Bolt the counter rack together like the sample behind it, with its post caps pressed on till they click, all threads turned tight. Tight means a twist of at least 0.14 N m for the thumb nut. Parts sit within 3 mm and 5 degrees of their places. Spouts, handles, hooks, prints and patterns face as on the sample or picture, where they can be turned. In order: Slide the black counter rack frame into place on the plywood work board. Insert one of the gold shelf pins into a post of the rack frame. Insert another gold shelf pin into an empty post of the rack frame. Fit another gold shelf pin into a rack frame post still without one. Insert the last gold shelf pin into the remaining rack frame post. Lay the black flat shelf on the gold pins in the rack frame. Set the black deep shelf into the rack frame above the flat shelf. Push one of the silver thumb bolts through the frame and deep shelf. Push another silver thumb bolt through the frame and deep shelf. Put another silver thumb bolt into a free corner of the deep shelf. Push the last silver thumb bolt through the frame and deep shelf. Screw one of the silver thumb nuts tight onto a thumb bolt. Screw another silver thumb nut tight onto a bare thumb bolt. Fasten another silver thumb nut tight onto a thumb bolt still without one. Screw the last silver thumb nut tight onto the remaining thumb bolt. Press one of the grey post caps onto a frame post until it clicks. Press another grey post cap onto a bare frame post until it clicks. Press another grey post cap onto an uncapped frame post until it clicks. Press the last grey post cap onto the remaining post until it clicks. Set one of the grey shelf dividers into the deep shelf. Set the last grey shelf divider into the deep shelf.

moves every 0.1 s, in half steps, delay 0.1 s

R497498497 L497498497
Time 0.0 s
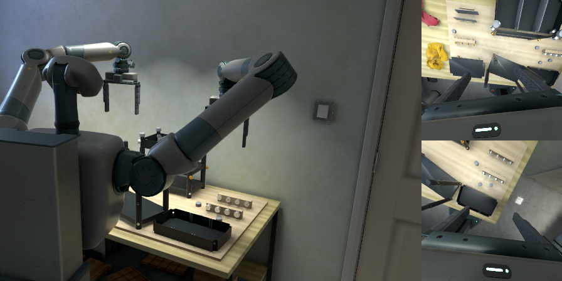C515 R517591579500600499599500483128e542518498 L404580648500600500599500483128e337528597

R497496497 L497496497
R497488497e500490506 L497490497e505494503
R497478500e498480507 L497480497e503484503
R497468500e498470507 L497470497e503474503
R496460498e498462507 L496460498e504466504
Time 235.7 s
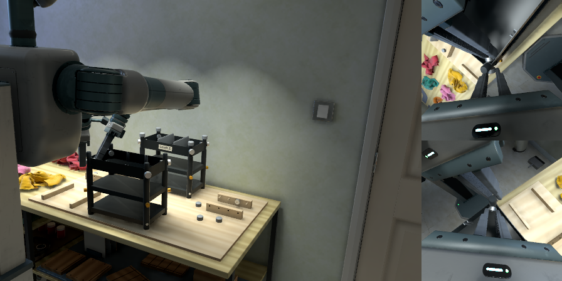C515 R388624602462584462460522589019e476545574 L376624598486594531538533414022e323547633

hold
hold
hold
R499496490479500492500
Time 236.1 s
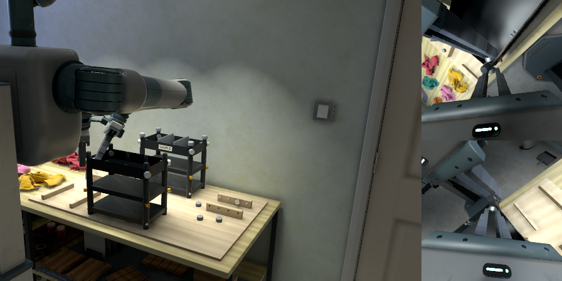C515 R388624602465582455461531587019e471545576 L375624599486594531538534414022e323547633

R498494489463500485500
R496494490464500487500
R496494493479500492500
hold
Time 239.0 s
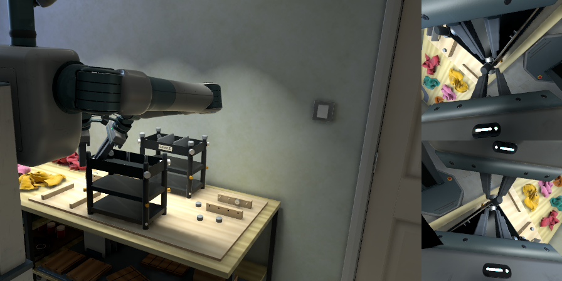C515 R388623604443582505463469587019e497545561 L375624599486594531537534414022e323547633

R496500496464500487500
R495498494464500487500
hold
hold
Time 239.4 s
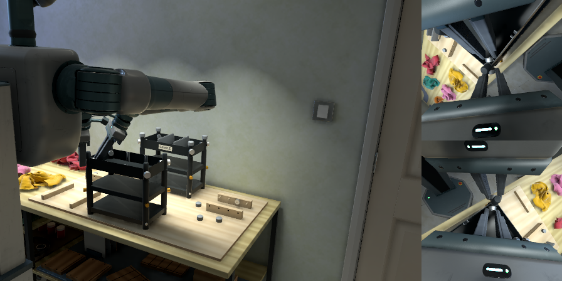C515 R388623603449586492461485591019e492544565 L375624599486594531537534414022e323547633

hold
hold
R495500497479502492500
R496500496463502485500e437496541
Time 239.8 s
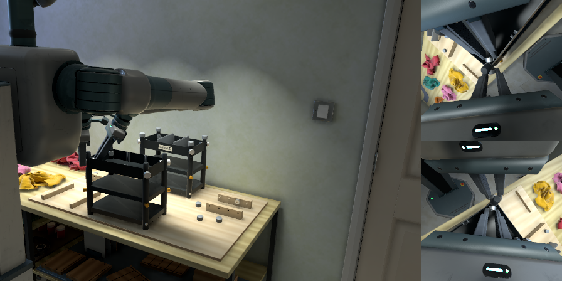C515 R388623603450586489461489591019e490544566 L375623599486594531537534414022e323547633

R496498496463502485500
R495498497
hold
hold
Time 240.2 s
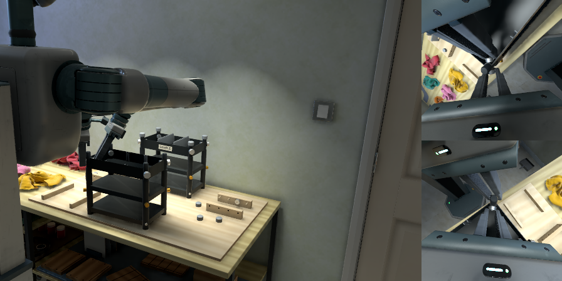C515 R388623603456586476460506592019e483543570 L375624599486594531537534414022e323547633

hold
R496500496479502492500
R495498494463502485500
R495498494464502487500
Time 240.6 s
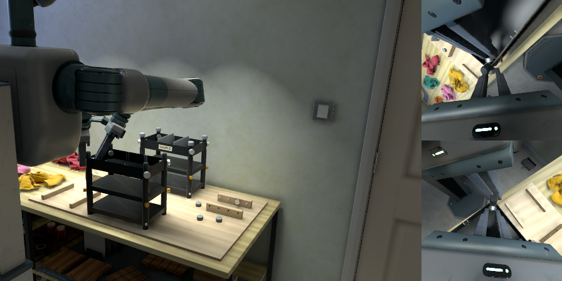C515 R388623603459585468461516591019e479543573 L375624599486594531538534414022e323547633

R493498495479502492500
hold
hold
hold
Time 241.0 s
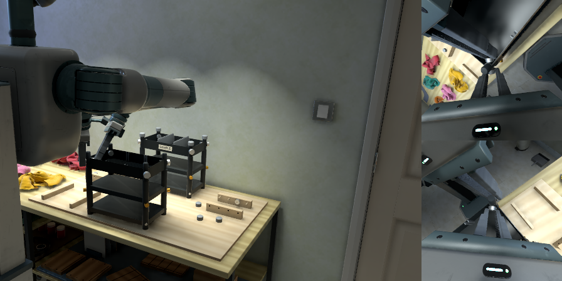C515 R388623603462584461462525589019e474544574 L375623599486594531537534414022e323547633

R496498496476502492500
R495498494463502485500
R495498494464502487500
hold
